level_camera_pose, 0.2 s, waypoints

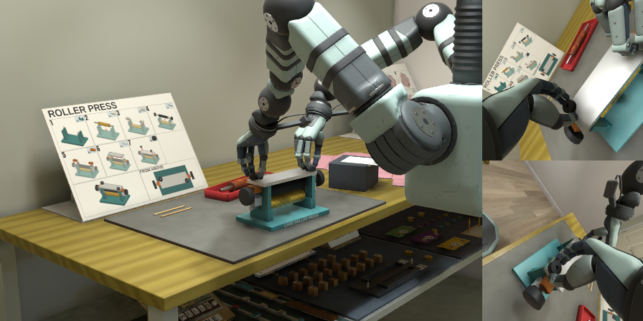R 162 361 1577, -1 100 0, -61 -1 -79, 28, tips 12 19 104, 20 59 105, 5 60 105, -9 34 54. L 26 362 1501, 1 100 -1, 55 -1 -83, 28, tips 13 -19 104, 20 -59 105, 5 -60 105, -8 -34 54. Base. Camera 493, 0 22 98, 100 2 0
R541590644499600500439499421028t500500500i500500500m500500500r500500500 L507591625501600499555499417028t500500500i500500500m500500500r500500500 B500500500

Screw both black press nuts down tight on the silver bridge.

R541591644499600500500500400019t501505500i500496500m500496499 L506591626500600499594500467019t499494499i500505500m500505500r500500501
